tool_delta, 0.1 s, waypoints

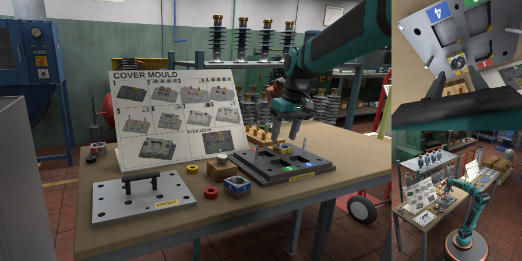R 276 239 718, -6 98 18, -96 0 -29, 55. Base. Camera 315, 0 30 95, 100 -1 0

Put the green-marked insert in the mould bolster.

R459479477505504529503
